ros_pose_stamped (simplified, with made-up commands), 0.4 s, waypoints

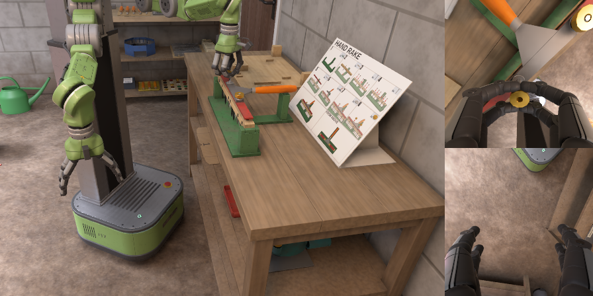R 308 -521 786, 0 0 -100, 67 74 0, 126, tips 18 -74 147, 18 74 147, -18 74 147, -18 -74 147. L 492 -5 946, 0 0 -100, -24 -97 0, 0, tips 19 8 129, 18 -6 129, -18 -6 130, -18 6 130. Base. Camera 916 -1105 1399, -31 79 -54, 92 39 4
right_pose: {position: {x: 0.3076, y: -0.5212, z: 0.7861}, orientation: {x: -0.358, y: -0.934, z: -0.001, w: 0.001}}
right_gripper: {position: 0.1261}
right_thumb: {thumb_x: 0.0184, thumb_y: -0.0739, thumb_z: 0.1467}
right_index: {index_x: 0.0184, index_y: 0.0737, index_z: 0.1467}
right_middle: {middle_x: -0.0184, middle_y: 0.0737, middle_z: 0.1467}
right_ring: {ring_x: -0.0184, ring_y: -0.0737, ring_z: 0.1467}
left_pose: {position: {x: 0.4919, y: -0.0045, z: 0.9459}, orientation: {x: -0.993, y: 0.120, z: 0.000, w: 0.001}}
left_gripper: {position: 0.0000}
left_thumb: {thumb_x: 0.0186, thumb_y: 0.0082, thumb_z: 0.1290}
left_index: {index_x: 0.0184, index_y: -0.0056, index_z: 0.1290}
left_middle: {middle_x: -0.0184, middle_y: -0.0056, middle_z: 0.1297}
left_ring: {ring_x: -0.0184, ring_y: 0.0065, ring_z: 0.1300}
base: {forward: 0.0000, left: 0.0000, turn_left: 0.000}

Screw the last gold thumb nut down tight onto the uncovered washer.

right_pose: {position: {x: 0.3078, y: -0.5210, z: 0.7860}, orientation: {x: -0.354, y: -0.935, z: 0.002, w: -0.001}}
right_index: {index_x: 0.0184, index_y: 0.0736, index_z: 0.1467}
right_middle: {middle_x: -0.0184, middle_y: 0.0736, middle_z: 0.1467}
left_pose: {position: {x: 0.5045, y: -0.0067, z: 0.9415}, orientation: {x: -0.993, y: 0.120, z: -0.001, w: 0.001}}
left_thumb: {thumb_x: 0.0185, thumb_y: 0.0049, thumb_z: 0.1271}
left_index: {index_x: 0.0184, index_y: 0.0000, index_z: 0.1259}
left_middle: {middle_x: -0.0184, middle_y: 0.0020, middle_z: 0.1256}
left_ring: {ring_x: -0.0184, ring_y: -0.0025, ring_z: 0.1251}
base: {forward: 0.0004, left: -0.0006, turn_left: 0.000}
